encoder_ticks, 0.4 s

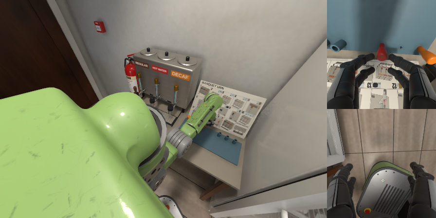R joints 0 -34 46 29 154 50 -31, 224 -234 436, -3 -15 -99, -89 -45 9, 126, tips 18 -74 147, 18 74 147, -18 74 147, -18 -74 147. L joints 15 3 67 33 31 -107 -44, 607 356 835, 23 11 -97, -46 89 -1, 31, tips 18 24 147, 18 -24 147, -18 -24 147, -18 24 146. Torso joints 649. Base. Head 58 46. Camera 75 69 1498, 37 59 -72, 85 -53 0
2047,1666,2569,2375,3804,2620,1696,126,18,-74,147,18,74,147,-18,74,147,-18,-74,147,2224,2082,2812,2424,2405,830,1547,31,18,24,147,18,-24,147,-18,-24,147,-18,24,146,649,0,0,2048,2711,2568

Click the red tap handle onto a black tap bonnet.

2047,1666,2569,2375,3804,2620,1696,126,18,-74,147,18,74,147,-18,74,147,-18,-74,147,2224,2078,2807,2427,2400,840,1542,27,18,21,147,18,-21,147,-18,-21,147,-18,21,146,649,0,0,2048,2711,2568
